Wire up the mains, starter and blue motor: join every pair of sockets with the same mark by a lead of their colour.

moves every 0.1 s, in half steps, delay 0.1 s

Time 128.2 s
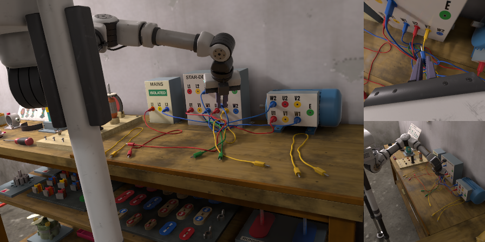C515 R528561503504586551600500492010e441489490

R525538532500560500500
R519546523500550500500
R511546516500540500500
R506532507500524500500
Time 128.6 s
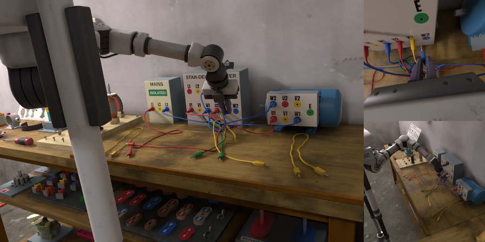C515 R533569508524586546589500454010e433494493

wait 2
R500500500500500500500
hold
R502500500
R508498500
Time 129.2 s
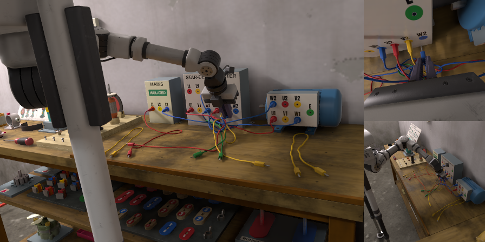C515 R534572509527586544585500447010e431496493

R517494505496500501500
R518494509
R515496511498500502500
R510500510
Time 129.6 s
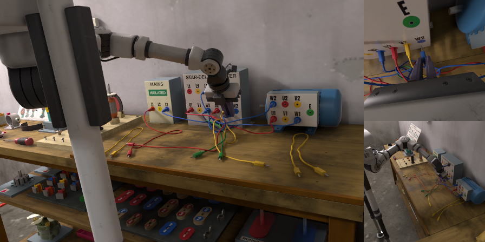C515 R536571510527586543585500447010e434497493

R508500511
R506500509
R506500509
R506500509
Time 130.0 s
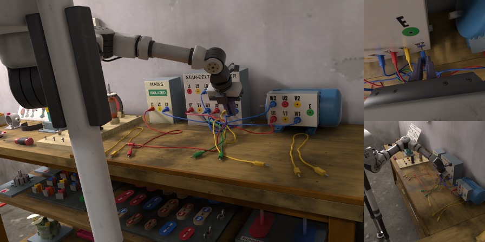C515 R538571512526587543585500447010e436497493

R506500511
hold
R504500507
hold
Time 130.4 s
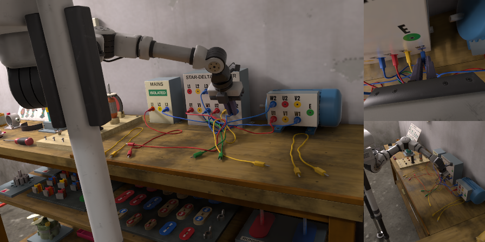C515 R539571513526587542585500447010e436497493

hold
hold
R504500509
R507500513502500498500
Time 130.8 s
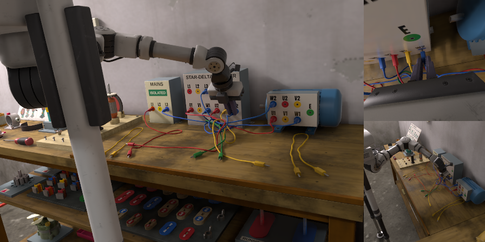C515 R539571513526587542585500447010e436497493

R510500518
R513502524504500497500
R516502529505500497500
R519504531
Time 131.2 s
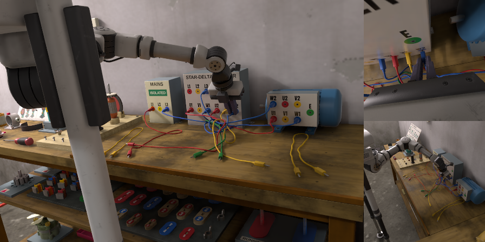C515 R539571514525588541585500447010e437498493

R516504529
hold
R510504520
R507502513507500494500
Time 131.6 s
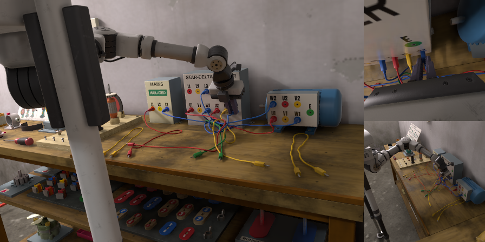C515 R540571515525588541585501447010e438498493

R504502511
hold
R506502511504500497500
hold
hold
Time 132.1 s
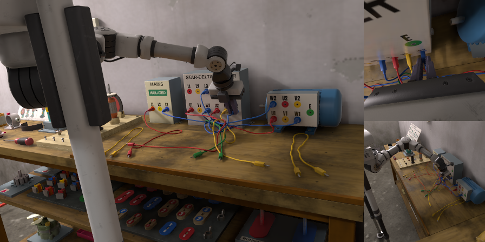C515 R540571515525588541585500447010e437498493

R506502511504500497514
hold
hold
R503504505504500497500
R500498498504496497500
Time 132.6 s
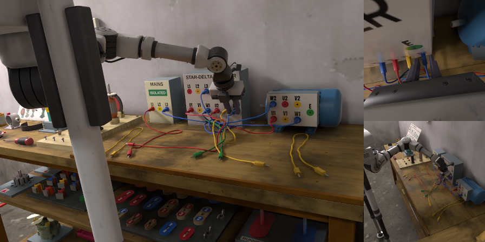C515 R541571516526587542585500447024e438498493

R494484491502482500500
R490472482500466500500
R486466472500452500500
R483466465500442500500
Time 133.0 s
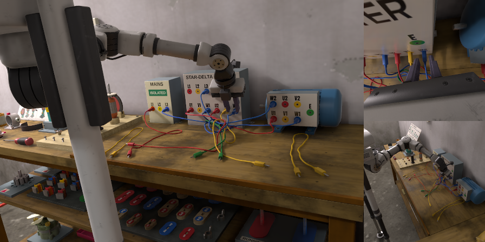C515 R539568514519586546592500462024e439496492

R482470461500436500500
R483476459500432500500
R483482459500430500500
R483488457500428500500
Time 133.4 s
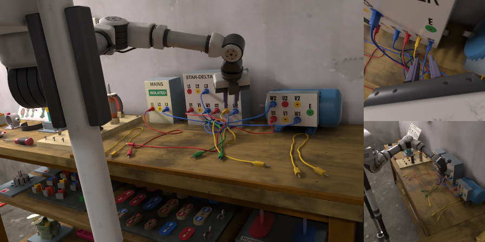C515 R535562505494586550599500513024e451491489

R483492455500428500500
R483494455500430500500
R485498456500430500500e543502483
R485500456498430500500e541496481
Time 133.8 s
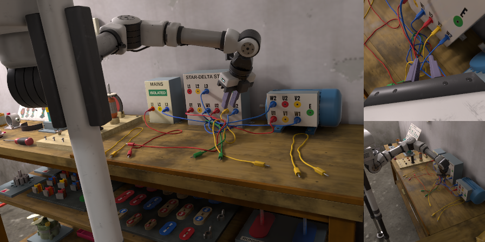C515 R531560496471586541581500559024e461492485

R484502454500430500500e535494483
R484504454500430500500e529486482
R486506454500430500500e522494487
R487506456500430500500
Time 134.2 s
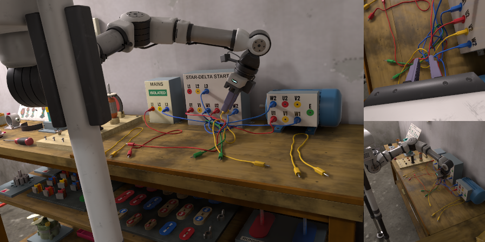C515 R528561487455586522543500590024e467490482

R487510456500430500500
R487510456500430500500
R486512454500430500500
R486512454500430498500
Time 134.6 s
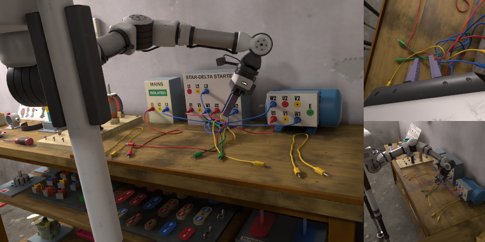C515 R526562478449586501501500600024e467493483

R484514454500430498500
R485514456500430500500
R487516456500430500500
R487518456500430500500
